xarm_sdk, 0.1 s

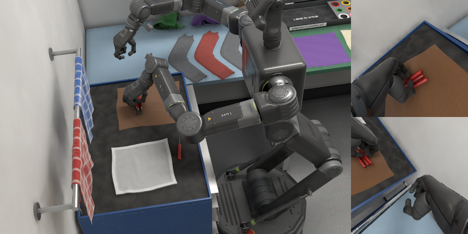R 551 -310 1043, 0 0 -100, 91 42 0, 8, tips 18 30 107, 18 64 108, 7 43 74, -9 40 65, -21 39 59. L 536 -82 968, 0 1 -100, -100 -6 0, 2, tips 18 -34 106, 18 -57 108, 7 -44 64, -10 -42 57, -22 -41 52. Base. Camera 474 1300 2286, -5 -70 -72, -99 13 -6
right.set_servo_cartesian([550.6, -310.3, 1042.5, -179.8, 0.1, 114.7])
right.set_gripper_position(72)
right.move_thumb(17.5, 30.3, 106.6)
right.move_index(17.6, 63.5, 107.8)
right.move_middle(6.6, 43.4, 74.1)
right.move_ring(-9.5, 40.3, 65.5)
right.move_little(-21.3, 39.3, 59.3)
left.set_servo_cartesian([536.3, -82.4, 968.4, -179.9, 0.4, -86.8])
left.set_gripper_position(18)
left.move_thumb(18.3, -33.8, 105.6)
left.move_index(18.4, -57.2, 108.1)
left.move_middle(6.6, -44.4, 64.3)
left.move_ring(-10.3, -42.0, 57.1)
left.move_little(-21.7, -41.1, 52.2)
base.move(0.0, 0.0, 0.0)

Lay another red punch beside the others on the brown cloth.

right.set_servo_cartesian([550.7, -310.4, 1042.5, -179.8, 0.1, 114.7])
right.set_gripper_position(71)
right.move_thumb(17.5, 30.4, 106.6)
right.move_index(17.4, 64.1, 107.6)
right.move_middle(6.5, 43.4, 73.9)
right.move_ring(-9.5, 40.4, 65.6)
right.move_little(-21.1, 39.3, 59.3)
left.set_servo_cartesian([536.4, -82.3, 967.9, -179.9, 0.4, -86.8])
left.set_gripper_position(55)
left.move_thumb(18.3, -31.4, 105.9)
left.move_index(18.4, -60.2, 108.1)
left.move_middle(6.6, -44.4, 64.2)
left.move_ring(-10.4, -42.3, 56.8)
left.move_little(-21.3, -41.1, 52.2)
